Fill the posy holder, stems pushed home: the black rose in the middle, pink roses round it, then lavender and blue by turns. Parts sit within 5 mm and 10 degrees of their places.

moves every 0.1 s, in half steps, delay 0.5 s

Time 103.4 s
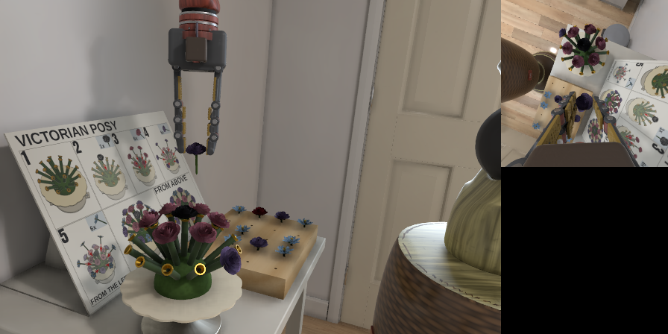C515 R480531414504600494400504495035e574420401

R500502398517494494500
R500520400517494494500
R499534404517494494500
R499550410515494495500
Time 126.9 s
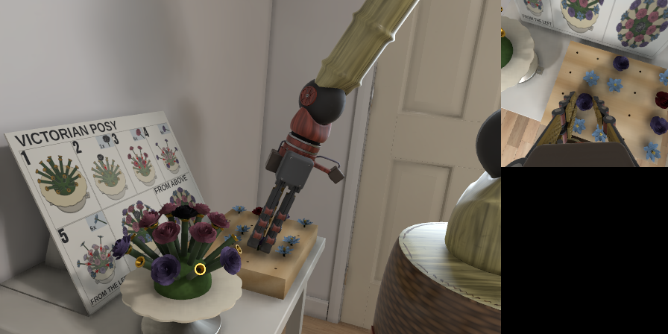C515 R512579430469595501503500600034e589428404

R414442464479510470500
R409452459479510468500
R408460457479512468500
R408470455481512469500
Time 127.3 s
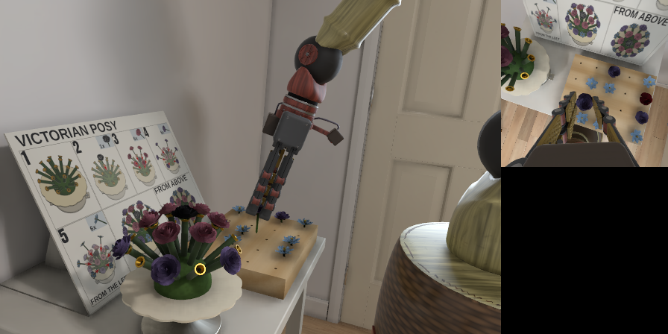C515 R507561427476597497506505600034e593421402

R406476453481512469500
R403484452481510469500
R403492450483510469500
R412502452486510472500
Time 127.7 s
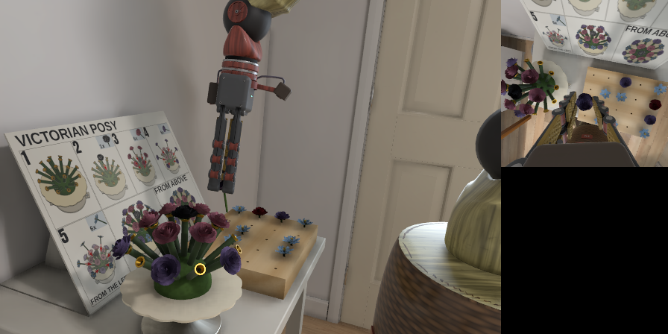C515 R488550419498599484517516597034e573422406

R425510457487508478500
R453514472491506486500
R476514483494504493500
R492508492
